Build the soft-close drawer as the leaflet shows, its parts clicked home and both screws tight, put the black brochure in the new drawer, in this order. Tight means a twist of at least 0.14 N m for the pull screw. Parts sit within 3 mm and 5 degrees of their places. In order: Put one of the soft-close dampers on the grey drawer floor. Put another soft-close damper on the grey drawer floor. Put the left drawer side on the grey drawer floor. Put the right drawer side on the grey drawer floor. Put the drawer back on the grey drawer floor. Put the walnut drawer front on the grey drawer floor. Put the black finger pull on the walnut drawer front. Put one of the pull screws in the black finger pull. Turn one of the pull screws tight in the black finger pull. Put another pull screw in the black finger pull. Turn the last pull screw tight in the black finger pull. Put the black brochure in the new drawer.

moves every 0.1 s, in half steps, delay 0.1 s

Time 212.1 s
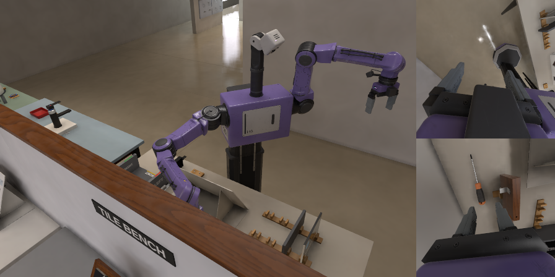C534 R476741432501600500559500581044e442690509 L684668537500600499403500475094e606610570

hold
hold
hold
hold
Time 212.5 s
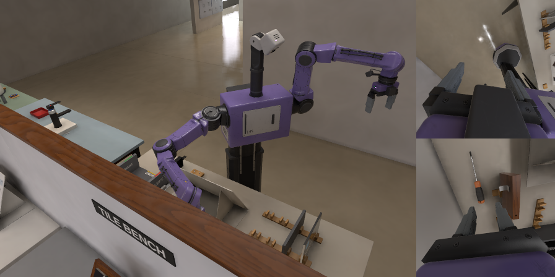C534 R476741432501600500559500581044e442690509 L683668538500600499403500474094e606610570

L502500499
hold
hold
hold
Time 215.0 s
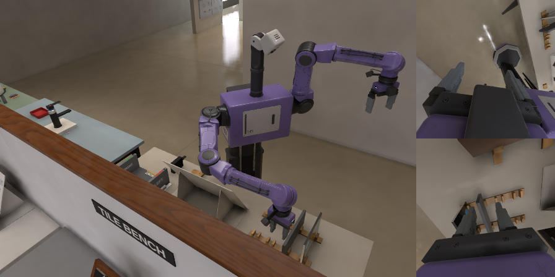C534 R562749437499600501422499562044e497692487 L684668537500600499403500475094e606611570

R513542500
R503532500
R502516499
R501504502500500500500
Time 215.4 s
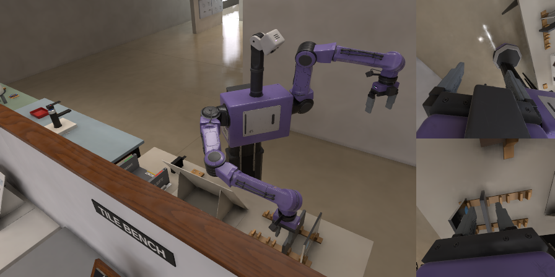C534 R565756437500600500419500558044e499695488 L683668537500600500403500475094e606611570

hold
hold
hold
R499500498
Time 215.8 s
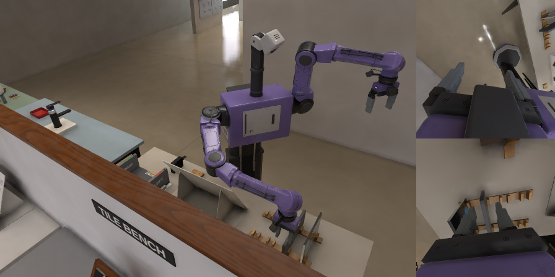C534 R565756437500600500419500558044e499695488 L683668537500600499403500475094e606611570

hold
hold
hold
R515502519
R532508539
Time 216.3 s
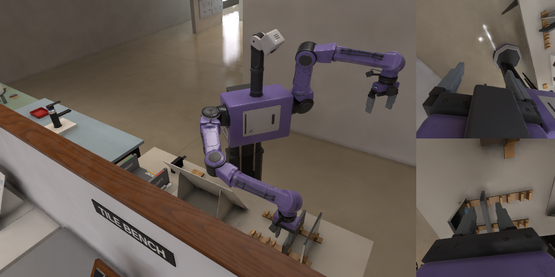C534 R566756437500600500419500558044e499695488 L683668537500600500403500475094e606611570

R552512563
R561514571
R564516574
R557518569
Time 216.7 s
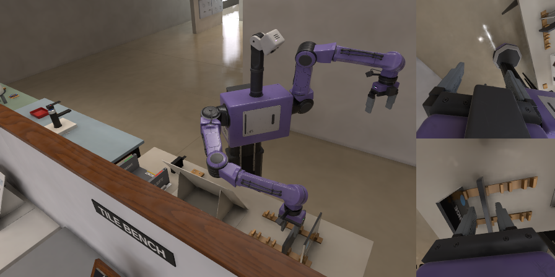C534 R576758449500600500419500558044e502697489 L683668537500600500403500475094e606611570

R543522552
R528526534
R514544517
R506560508
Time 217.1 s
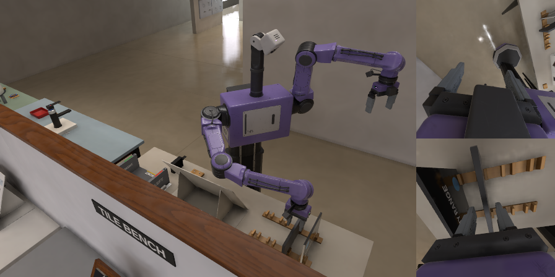C534 R582763457500600500419500558044e506700490 L684668537500600499403500475094e606611570

R501562502
R500550500
R500530500
hold
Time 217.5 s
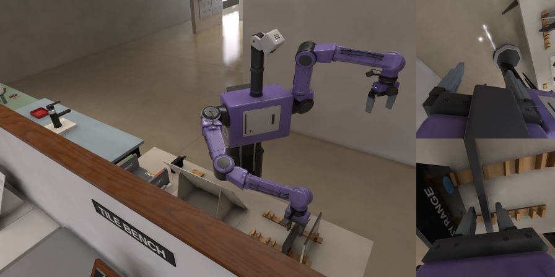C534 R582773457500600500419499558044e507705492 L684668537500600500403500475094e606611570

hold
R500500500499500498460
R499500498500500500460
R499500498500500500464
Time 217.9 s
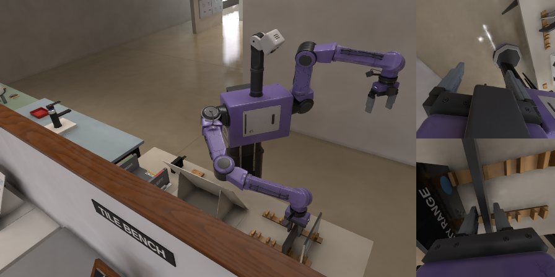C534 R582773457500600500419500558016e507705492 L683668537500600499403500475094e606611570

hold
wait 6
R500476500e496496498
R499450498
R496420498
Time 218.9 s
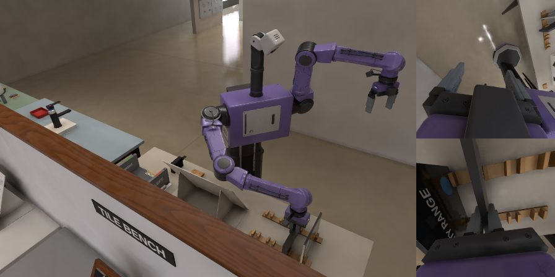C534 R582772457500600500419500558016e506704491 L684668537500600500403500475094e606610570

R492404496500496500500
R478398492500490500500
R464398488500484500500
R442400480500478500500
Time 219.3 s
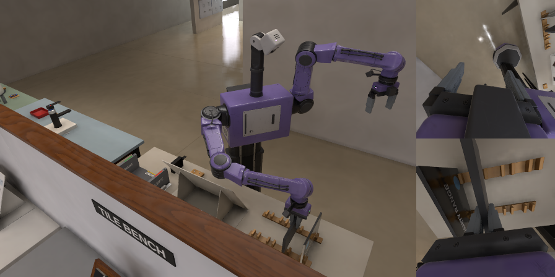C534 R580755456500600499417500555016e501696488 L684668537500600500403500475094e606610570

R428402476501472502500
R419406471501468502500
R415414469501466502500
R408426467501466502500
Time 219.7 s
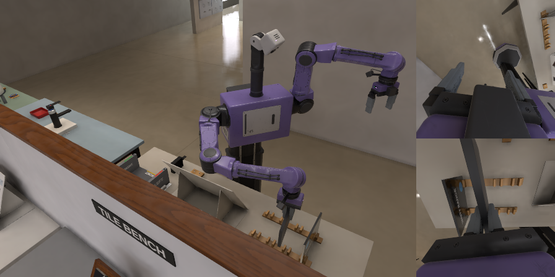C534 R568738451500600499408500540016e490685486 L683668537500600500403500475094e606610570

R404438465501466502500
R397454463500466500500
R392466460500464500500
R385480458500462500500
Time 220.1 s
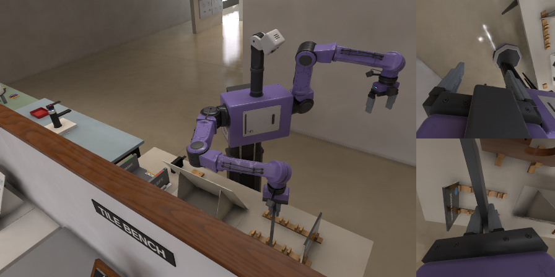C534 R550728445500600499402500519016e476679488 L684668537500600500403500475094e606610570

R382490457501462502500e428494523
R380496459501462502500 Le500500500
R379498457501462502500
R378500456500462500500
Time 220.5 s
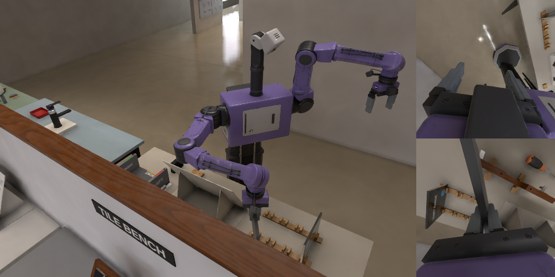C534 R529726437500600500400500495016e464678492 L683668537500600500403500474094e606610570

R381496456500462500500
R379498457500464500500
R381498456498464501500
R382500457500464500500
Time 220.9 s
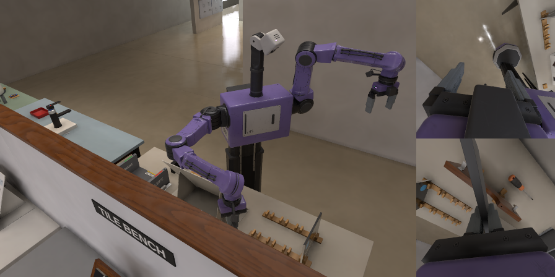C534 R507726429500600500404500472016e456676497 L683668537500600499403500475094e606610570

R389498459498464501500
R408498467498470501500
R431498476498478501500
R463498486500488500500
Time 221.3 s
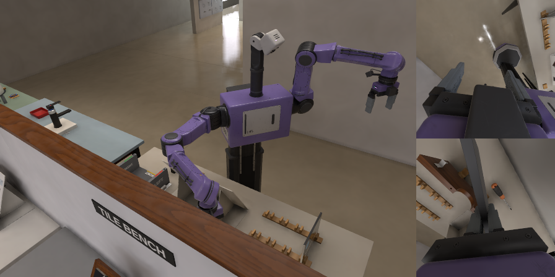C534 R488726422500600500412500453016e453675499 L683668537500600500403500475094e606610570

hold
hold
R501498502
hold
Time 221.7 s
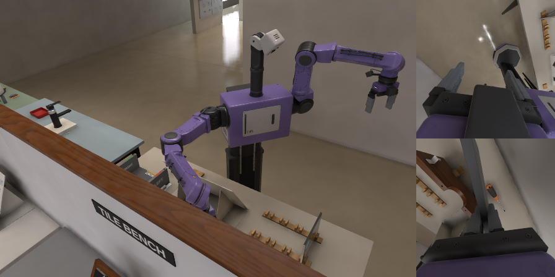C534 R485726421500600500414500450016e453675499 L683668537500600500403500475094e606610570

B499500499
B496500491
B489500475
R497498503 L498498501 B480501456
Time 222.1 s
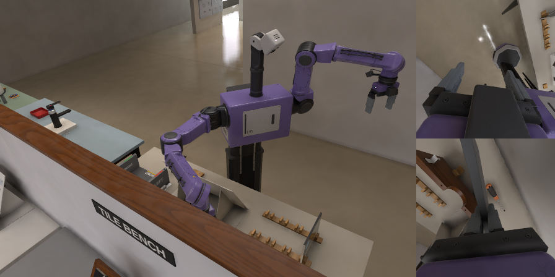C534 R482726423500600500413500451016e450675503 L683668536500600500403500476094e605610571

R492496507 B473501442
R490494510 L491494508 B469502434
L494496506 B468502432
B469502435
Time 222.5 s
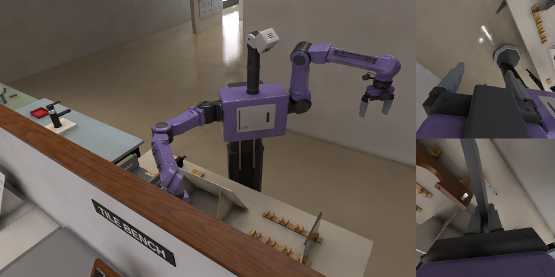C534 R452726448500600500406500467016e433675535 L668667525500600500400500493094e598610573

B474501445
L507504497 B480501458
R505500496 B488500475
L504502498
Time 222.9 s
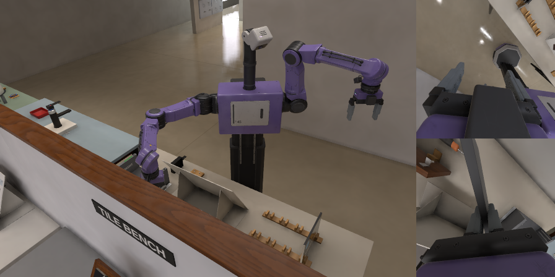C534 R430726475500600500402500481016e425675559 L656667519500600499400500508094e594610575

R504500493 L504502498
R504500493
hold
hold
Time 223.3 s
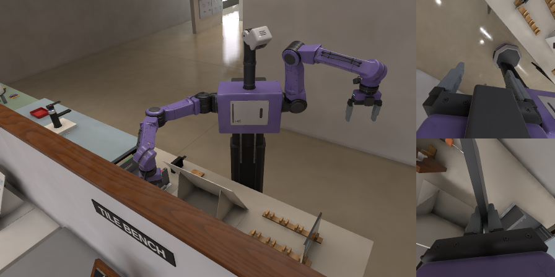C534 R430726474500600500402500481016e426675559 L656668518500600500400500508094e594610575

hold
hold
hold
hold
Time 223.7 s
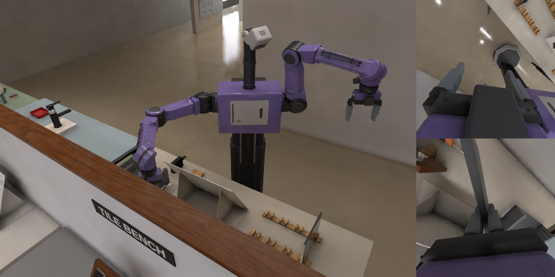C534 R430726475500600500402500481016e426675559 L655668518500600499400500508094e594610575

hold
hold
hold
R482502515500492500500
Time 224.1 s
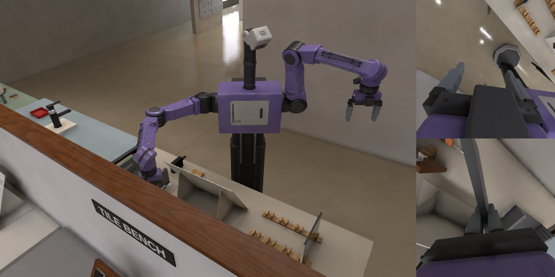C534 R430726475500600500402500481016e426675559 L656668518500600500400500508094e594610575

R459506529500482500500
R431512549500472500500
R412516564500464500500
R400518573500460500500
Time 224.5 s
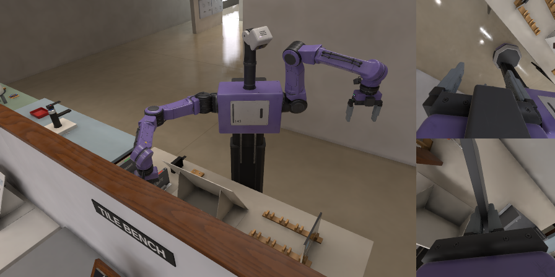C534 R422728480500600500405500470016e421675566 L656668518500600500400500508094e594610575

R398518576500456500500
R398518576500456500500
R399518575502456501500
R396518575502458501500
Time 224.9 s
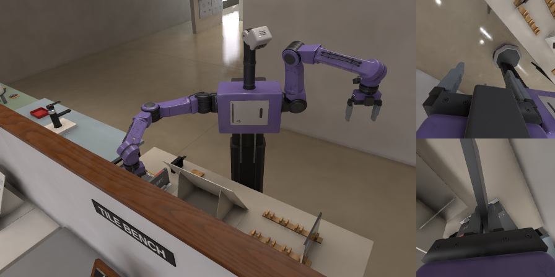C534 R403731494500600499416500445016e415677579 L655668518500600500400500508094e594610575

R397518574500458500500
R404518571500460500500
R415518563500464500500
R437520546502472501500
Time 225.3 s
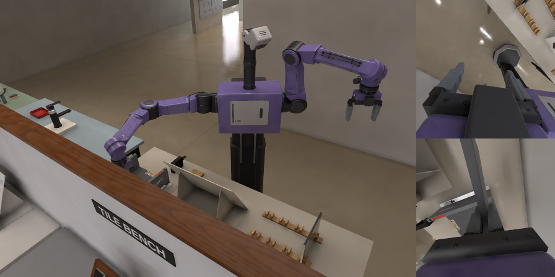C534 R385735507500600500434500425016e413678587 L655668518500600500400500508094e594610575

R459526529500482500500
R479534515502490501500
R490538508
R498528503
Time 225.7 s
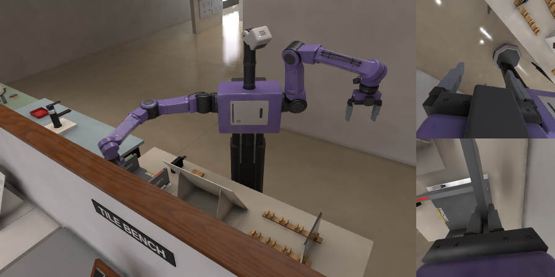C534 R378740512500600500442500418016e413679588 L656668518500600500400500508094e594610575

hold
hold
hold
hold
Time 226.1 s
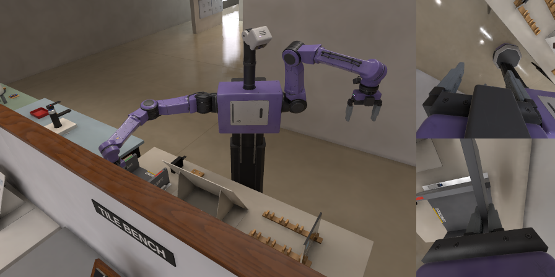C534 R378743513500600500442500418016e413679588 L656668518500600500400500508094e594610575

hold
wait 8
R483496513
R463496527
R443498540497500501500
